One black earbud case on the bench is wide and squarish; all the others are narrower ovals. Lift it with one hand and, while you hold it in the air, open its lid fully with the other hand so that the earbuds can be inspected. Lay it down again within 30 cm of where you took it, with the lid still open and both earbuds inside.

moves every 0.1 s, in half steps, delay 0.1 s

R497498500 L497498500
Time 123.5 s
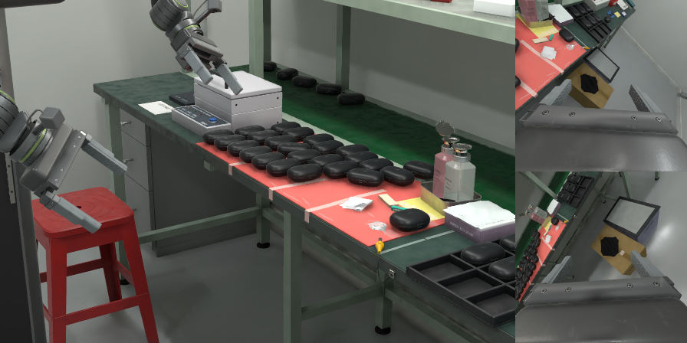C520 R443626557574566513477543413110e358601607 L484612671554558439453460421110e438552770

R497502500 L497502500
R497512500e501514498 L497512500e503514500
R497526500e500530500 L497526500e504528501
R497538500e500540500 L497538500e503540500
R497546500e500542500 L497546500e494550498
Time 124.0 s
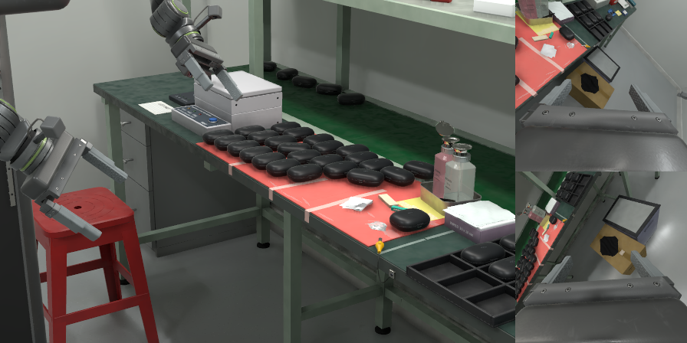C520 R443631557574566513477543413110e358605607 L484616671554558439453460421110e438555770

R497550500e500542500 L497550500e490552498
R497544500e500540500 L497544500e497546498
R497538500e500540500 L497538500e503540500
R497536500e502540501 L497536500e504538501
R499538502e502540501 L497536500e503538500
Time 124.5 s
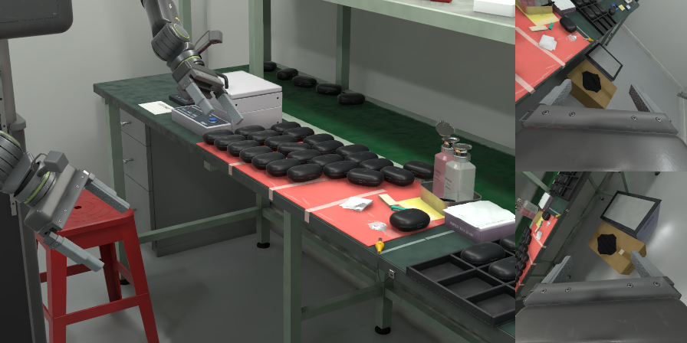C520 R443644557574566513477543413110e358616607 L484629671554558439453460421110e436568770

R499538502e502540501 L497538500e503538500
R497538500e500540500 L497540500e502540501
R497538500e501540498 L497538500e502540501
R497538500e501540498 L497538500e502540501
R497536500e501540498 L497538500e504538501
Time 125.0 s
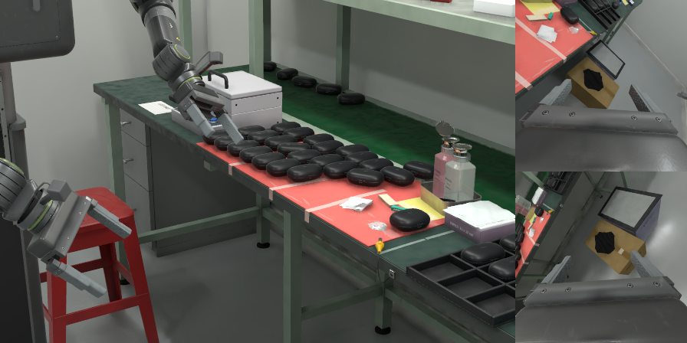C520 R443655557574566513477543413110e358627607 L484640671554558439453460421110e436579770

R497532500e501540498 L497532500e509534501
R497524500e503536500 L497522500e515522503
Re503520500 L497510500e510510502
hold
hold
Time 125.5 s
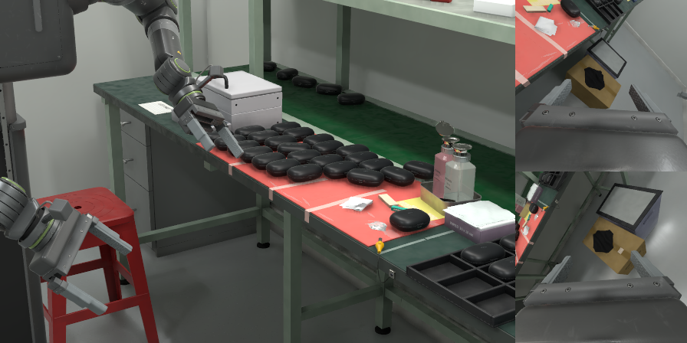C520 R443661557574566513477543413110e358637607 L484646671553558439453460421110e438587770

hold
L499500502
L500500500500500500497
L518504495503494500500
L544508487507484500493
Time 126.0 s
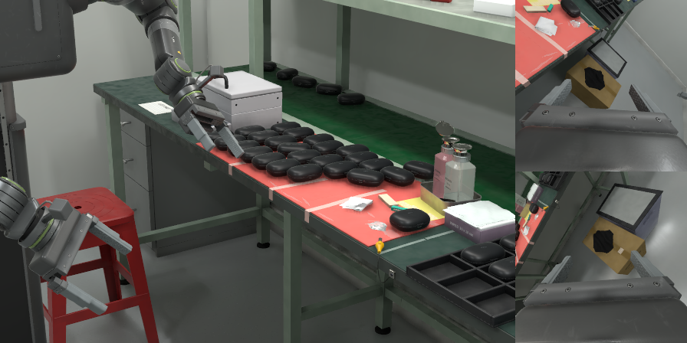C520 R443661557574566513477543413110e358636607 L484647671554558439454460421110e438587770

L571512476509476501500
R500500500 L588514472512472501495
L596516472514470500500
L596516472513468502495
L594514471513466502500
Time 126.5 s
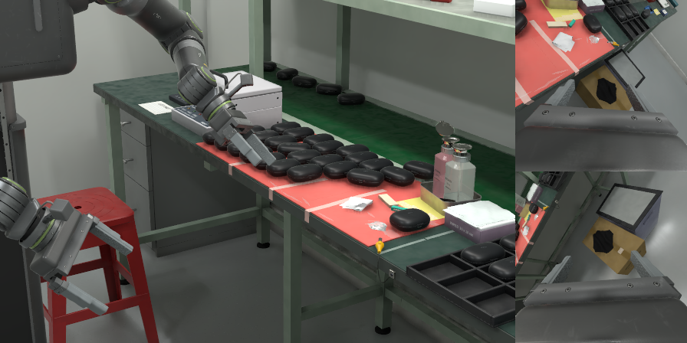C520 R443661557574566513477543413110e358636606 L507651664566564460475469408093e454602758

L593514472514466500496
L593514472514468500500
L593514472513468502495
L591514471513468502500
L591512471514468500495
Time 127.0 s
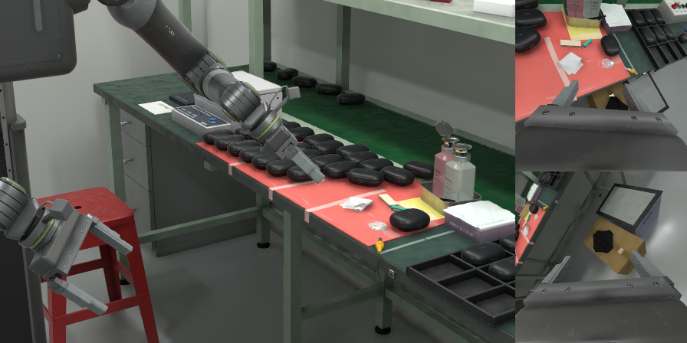C520 R443661557574566513477543413110e358636607 L534656656572569491506481402084e469619733

L591512471514468500500
L591512471514468500496
L593514472514468500500
L590514473513468499497
L575510477510474500500
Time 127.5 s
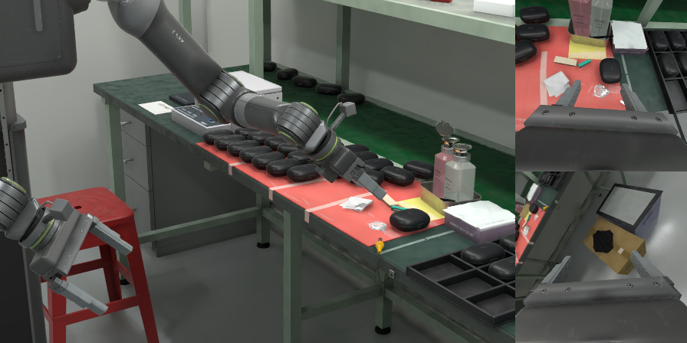C520 R443661557574566513477543413110e358636607 L560660647568570522536495407072e481625700

L554506482510480500500
L530500492506488499500
L508498499
L499498504
hold
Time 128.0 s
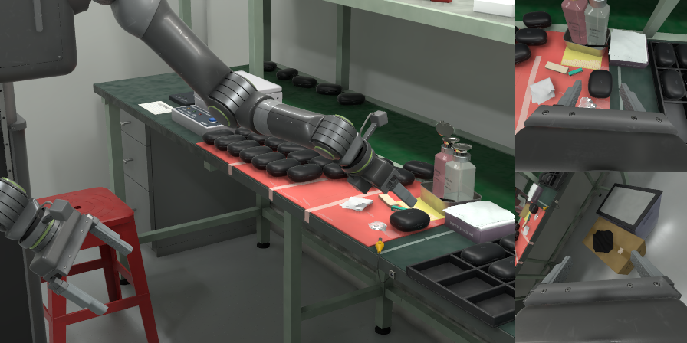C520 R443661557574566513477543413110e358636607 L570662643564568535548500412072e487621680

hold
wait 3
L497496500
hold
hold
L503524502500498500500
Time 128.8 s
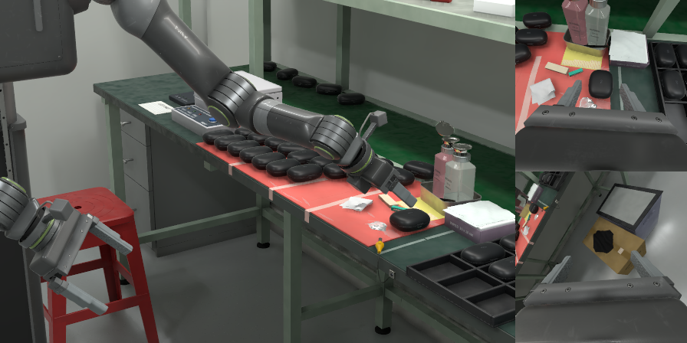C520 R443661557574566513477543413110e358636607 L570662644565568534547500412072e487621680

L509552504
L508556506500498500500
L505546503501498498500
L499532502
L494520501500500500500
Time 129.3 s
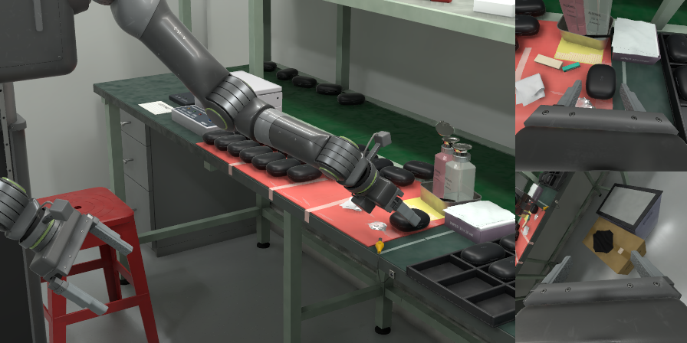C520 R443661557574566513477543413110e358636607 L573673644564568536549500413072e485621675

L491510499
L488504496
L491502496
hold
L497498500
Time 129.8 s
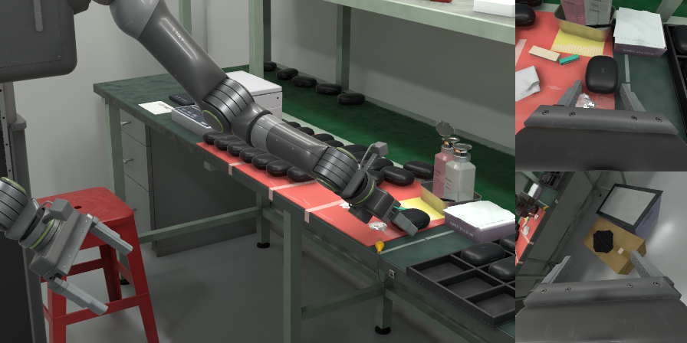C520 R443661557574566513477543413110e358636607 L571677644564568536549500413072e484622673

L497498500500500500469
hold
hold
hold
hold
hold
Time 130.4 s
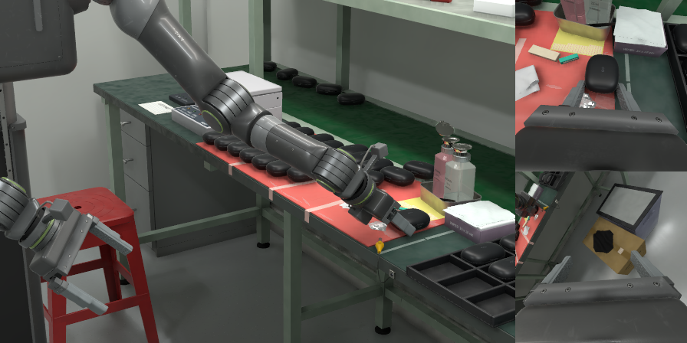C520 R443661557574566513477543413110e358636607 L571677644564568536549500413060e484622673

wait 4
L496496502
L496494502
hold
hold
hold
R500488493498494499473 L497470500
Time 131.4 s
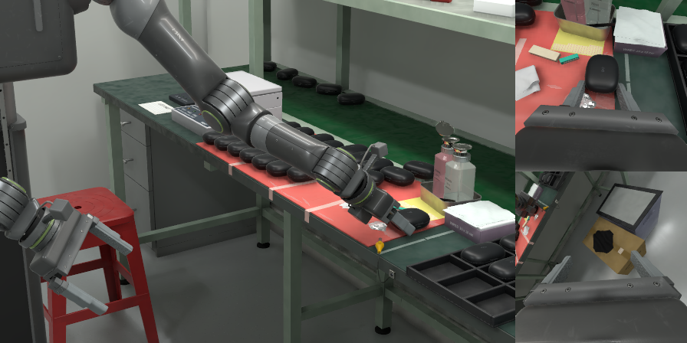C520 R443661557574566513477543413110e358636607 L571677644564568536549500413060e484622673

R506476485497490498460 L491442496500502500500
R508464479497486498460 L470432476497512500500
R512456476497482498460 L447434453494524501500
R515450476494480498500 L433442438494530501500
R517448480492482497460 L428452432496532502500
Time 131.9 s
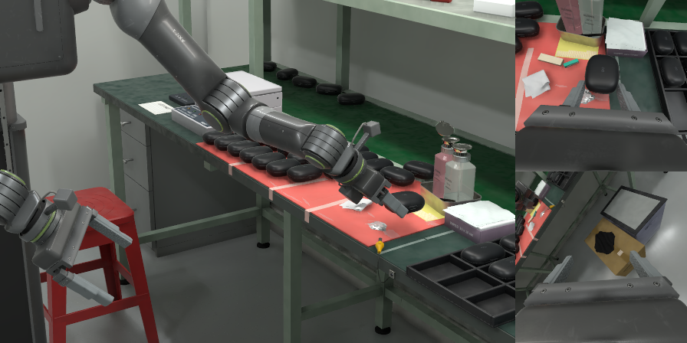C520 R446654552573566519487541410099e360633597 L565664638566569528540498409060e483624680

R520448485492482497460 L425456430495534504500
R524450490492482497460 L425456430493534503500
R525450493491482499460 L425456430493536503500
R524450497491482499460 L424456431493534503500
R524448497490482498460 L423454429492534504500
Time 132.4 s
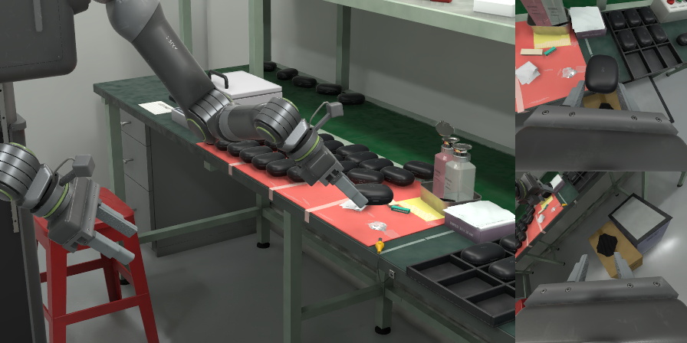C520 R452641548570566527504534406041e366624586 L545652619570572502509494401060e475630682

R523448495491482496500 L421454427492534504500
R520448492492482497500 L420454429493534503500
R517446490491482499500 L422456430493534503500
R517446490490484498500 L422454430493534503500
R519444491491484496500 L421454432493534503500
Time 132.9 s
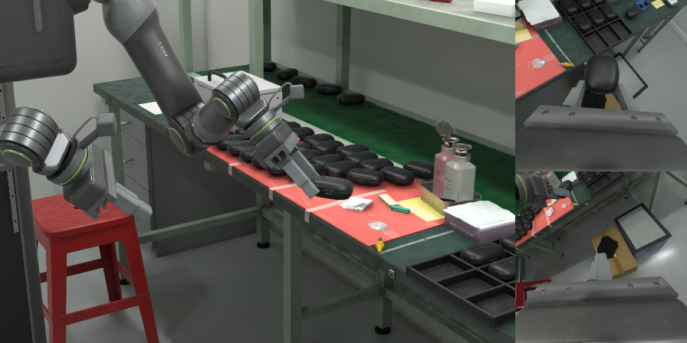C520 R459627546566567533521526406000e373613577 L524640600564573476478488403060e466635673

R520444492492482497500 L421454432493536503500
R519446494491482499500 L421454432493536503500
R514456498491486499500 L421454432493534503500
R508468499494490498500 L418454432493534503500
R503482500 L418454432493534503500
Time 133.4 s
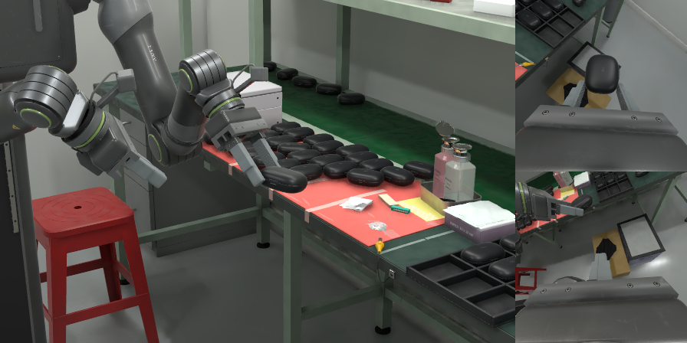C520 R465613544562569538536517409000e379600570 L503628581550573452448481417060e457636659

L418454432493534503500
L417454434492534504500
L420454436493534503500
L434462448494528501500
L450472463496520502500
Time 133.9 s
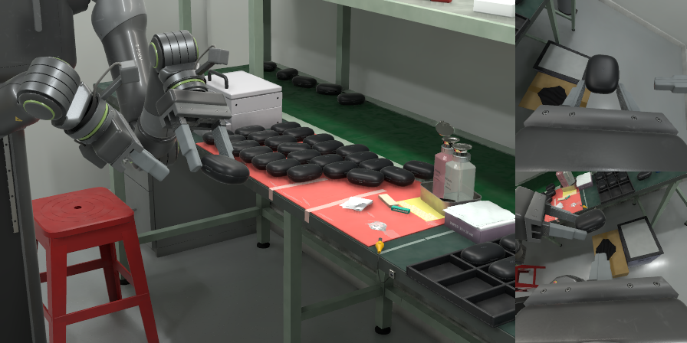C520 R466611544561569538538516409000e380597569 L481616562529570435425475439060e447632643

L472484480498510503500
L489492495499504502500
hold
hold
hold
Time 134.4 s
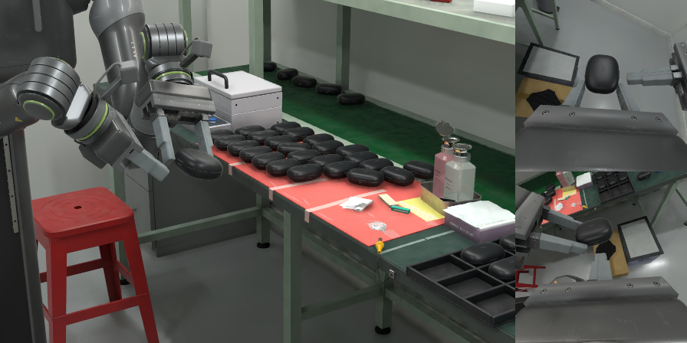C520 R466611544561569538538516409000e380597569 L474612556522569431419473447060e445629638

hold
R495496504 L499500504
hold
hold
hold
R511502512
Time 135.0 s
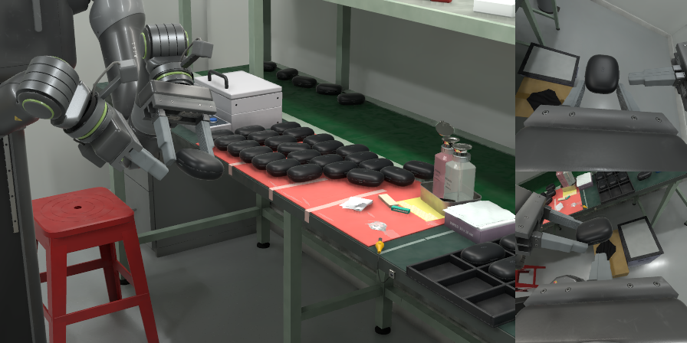C520 R465611544561569538538516409000e380598569 L474612557522569431420473447060e445630639

R522506521
R521504519500498500500 L499498502
R512498511
R504496505
R499492504
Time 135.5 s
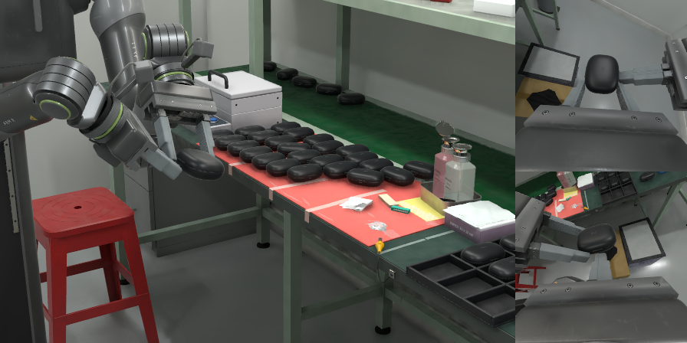C520 R470612547561569539539517409000e383596571 L475612557522569431420473447060e445630639

R500482507
R504472512
R507466515497500505500
R511468515494498508500
R510474517497494508500
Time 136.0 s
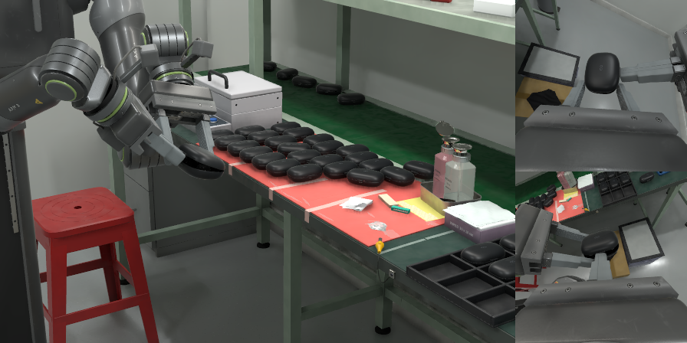C520 R471606549559572537539516409000e385594571 L474612557522569431420473447060e445630639

R510478517499492504500 L497498500
R513484516505490496500
R520488517510488485500
R525492513509488480500
R527494510508492479500
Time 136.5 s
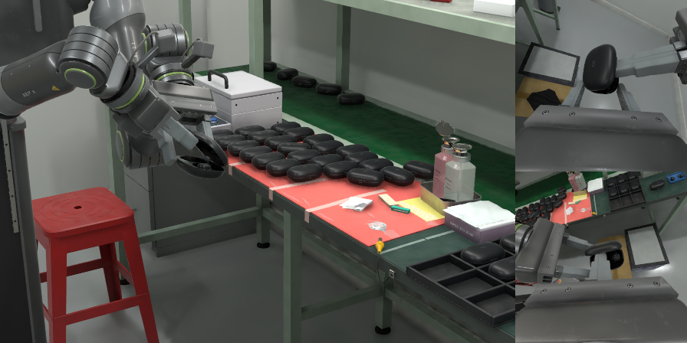C520 R477602552558568545547517414000e388587570 L475612557522569431420473447061e445630639

R529494508503496478500
R531496507498498479500
R531500507495500482500
R530504509495502487500
R525506513494504491500
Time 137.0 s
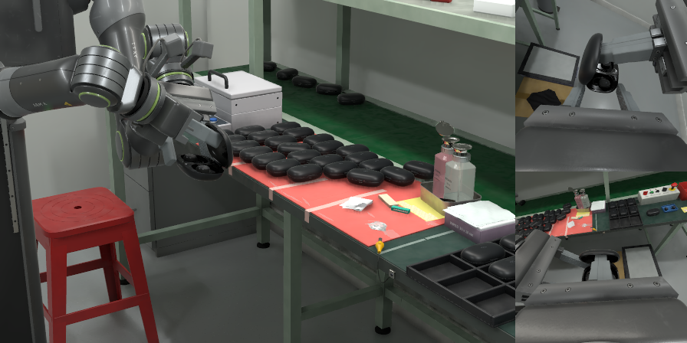C520 R486602554567557547552508415000e390584571 L474612557522569431420473447059e445630639

R520506514493506495500
hold
R494496501
R472482485
R450468470
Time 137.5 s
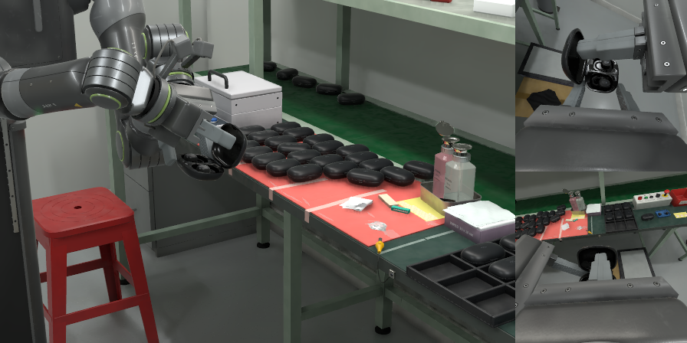C520 R489603555570556544550504414000e392585574 L475612557522569431420473447059e445630639

R435462457
R430460450
R437468458
R450476470
R472486485
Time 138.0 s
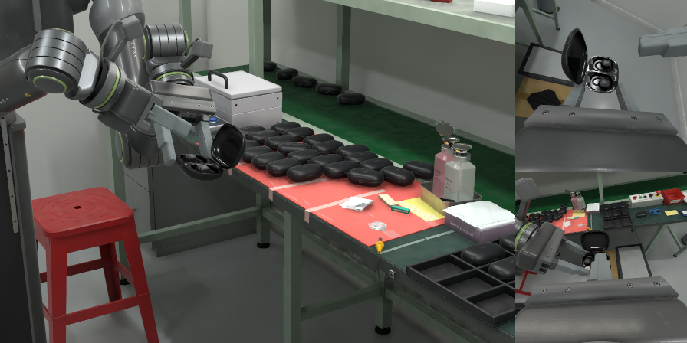C520 R473594543571556543550504413000e383588566 L474612557522569431420473447059e445630639

hold
hold
hold
hold
hold
L519508518501490498500
